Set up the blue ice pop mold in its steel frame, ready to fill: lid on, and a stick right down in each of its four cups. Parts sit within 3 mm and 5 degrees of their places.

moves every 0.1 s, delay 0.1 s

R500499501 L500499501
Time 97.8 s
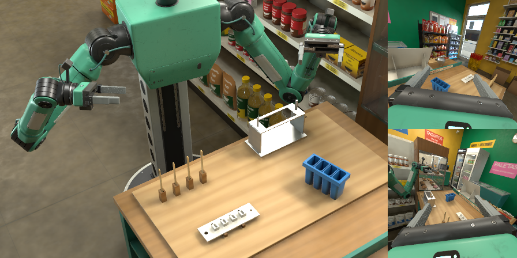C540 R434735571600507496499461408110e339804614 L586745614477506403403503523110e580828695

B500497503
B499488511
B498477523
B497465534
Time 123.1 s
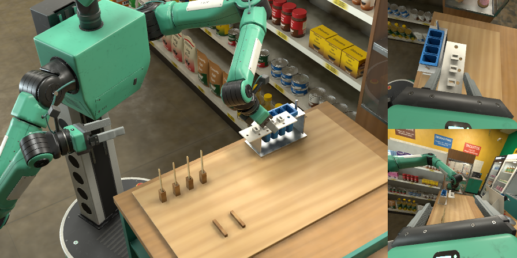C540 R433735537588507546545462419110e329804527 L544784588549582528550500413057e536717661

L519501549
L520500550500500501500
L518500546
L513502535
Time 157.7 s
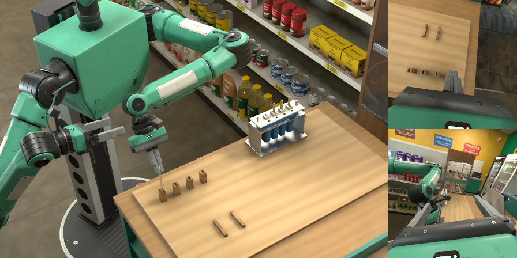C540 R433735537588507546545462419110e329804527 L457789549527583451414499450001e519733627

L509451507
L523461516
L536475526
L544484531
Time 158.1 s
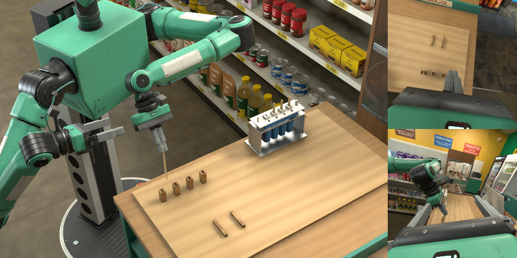C540 R433735537588506546545462419110e329804527 L463774553527583451414499450001e522725633

L546487531
L545488531
L544488531e524498552
L544488531
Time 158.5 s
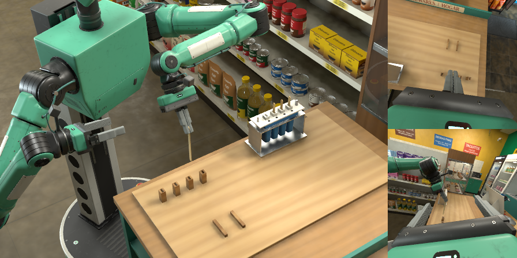C540 R433735537588507546545462419110e329804527 L483768566527583451414498450001e535725654

L545488532
L545489532
L545489532
L545488531e507503554
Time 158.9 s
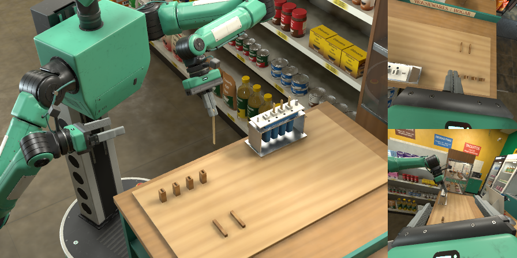C540 R433735537588507546545462419110e329804527 L502764580527583451414498450001e543725678

L545488531501500499500
L544488531
L544488532500500500500
L545488531
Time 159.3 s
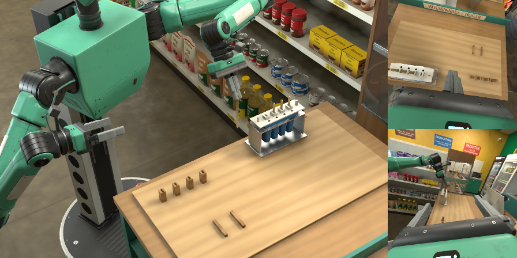C540 R433735537588507546545462419110e329804527 L524758595528583451413499450001e544728706

L545491531e494507544
L543502530e493511539
L538513527e493514535
L523512517
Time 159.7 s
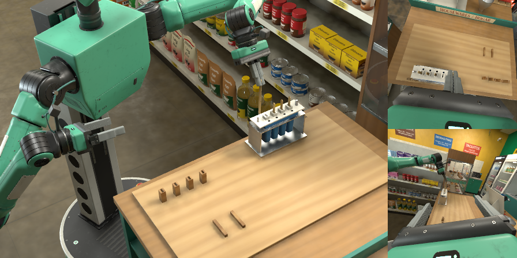C540 R433735537588507546545461420110e329804527 L541758606528583451413499450001e542731721

L508504506
hold
L498499500
hold
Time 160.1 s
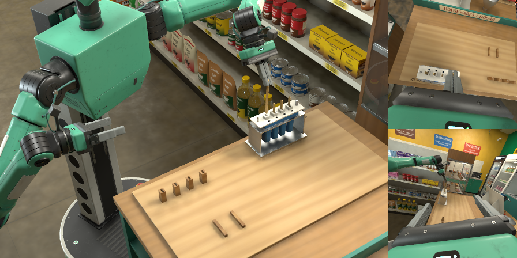C540 R433735537588507546545462420110e329804527 L545760609528583451414499450001e541734726

hold
L499499501
L498499501
hold
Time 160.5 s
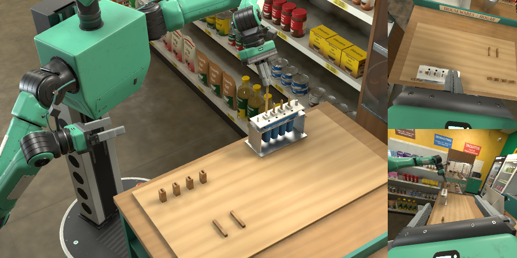C540 R433735537588507546545461420110e329804527 L545760609528583451414499450001e540734726

hold
hold
L500503500
L500506499
L500509499
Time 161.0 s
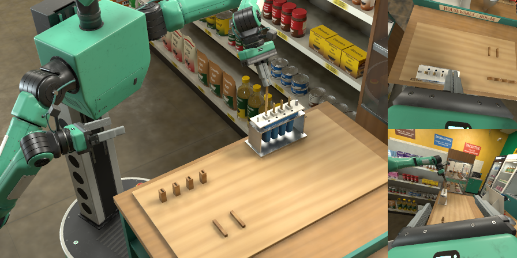C540 R433735537588507546545461420110e329804527 L545761609528583451414499450001e541734726

L499510500
L499517501
L499525501
L499534501
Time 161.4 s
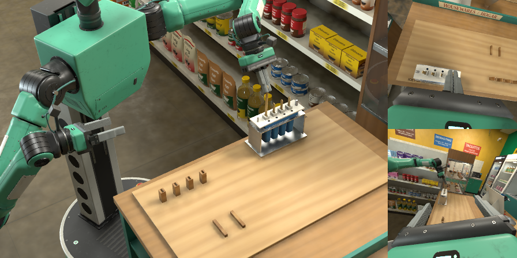C540 R433735537588507546545461420110e329804527 L545768608528583451414500450001e541736726

L499539501
L499536502e500512503
L499528502e499507501
L499520501
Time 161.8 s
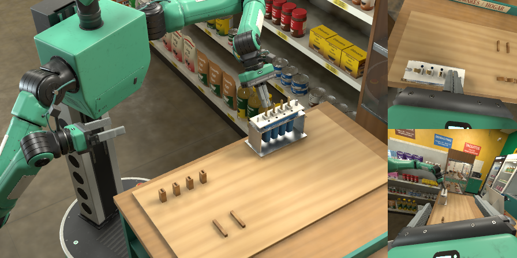C540 R433735537588507546545461420110e329804527 L545784608528583451414500450001e541742728

L499513500
L500505500
hold
hold
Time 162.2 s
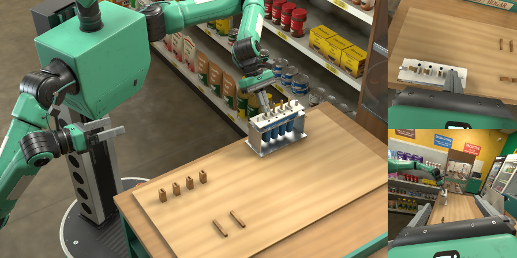C540 R433734537588507546545461420110e329804526 L545787608528582451414500450001e541744728

hold
L500502501501500500513
hold
L499501501
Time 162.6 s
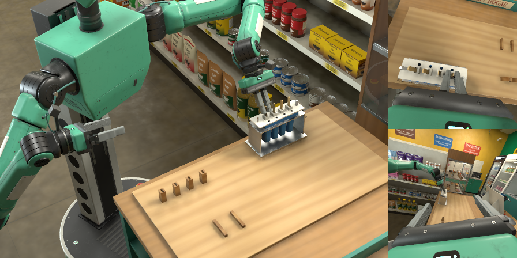C540 R433735537588507546545462419110e329804526 L545788608528583451414500450014e541744727

hold
L498496502
L496486507
L493475513500500500518
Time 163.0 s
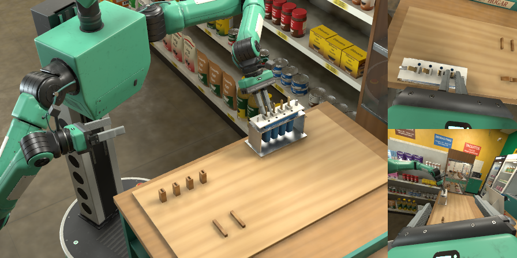C540 R433735537588507546545461420110e329804526 L544787609528583452414500450014e541744728

L489467520
L485464527500500500540
L483467531
L482472532500500500527
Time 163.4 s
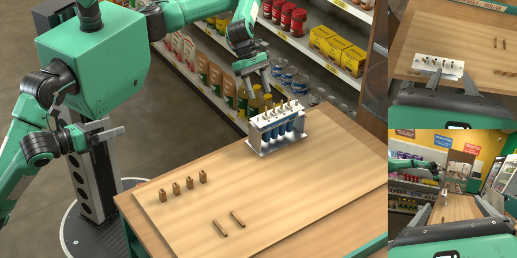C540 R433734537588507546545461420110e329804526 L538772620528583451414500450064e536740738

L485479526
L490486519
L495493510
hold
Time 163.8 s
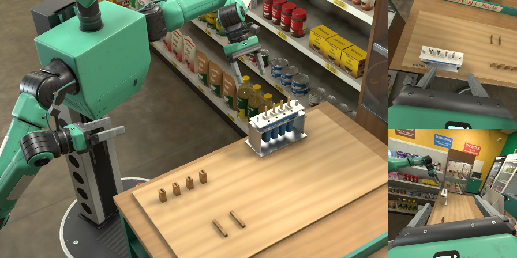C540 R433734537588507546545461420110e329804526 L534766628528583451414500450080e533739745

hold
hold
hold
hold
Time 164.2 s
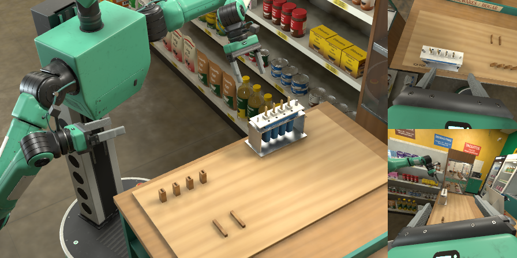C540 R433735537588507546545462420110e329804526 L534766628528583451414500450080e533739745

hold
hold
hold
hold
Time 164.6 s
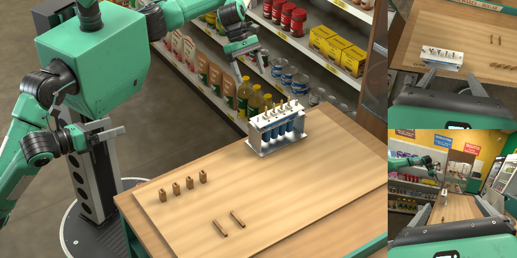C540 R433735537588507546545461420110e329804526 L534766628528583451414500450080e533739745

hold
hold
hold
hold
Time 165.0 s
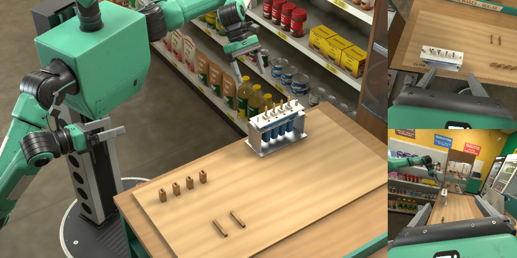C540 R433735537588507546545461420110e329804526 L534766628528583451414500450080e533739745

done
